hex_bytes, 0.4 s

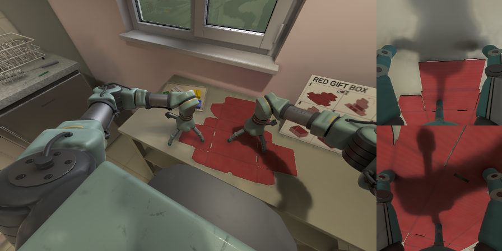R 300 589 375, 0 100 0, -37 0 -93, 142, tips 0 -95 139, 83 44 139, -81 45 140. L -20 584 398, -6 100 3, -15 -4 99, 142, tips 0 93 140, 81 -46 140, -85 -48 137. Base. Head 27 52. Camera 597, 0 79 62, 100 0 0

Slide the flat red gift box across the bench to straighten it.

7ACA0680280D7F492C0008008008007F08207FA8008008008E47F080C7D57FE92E00080080080080080080083580D820800800800800800
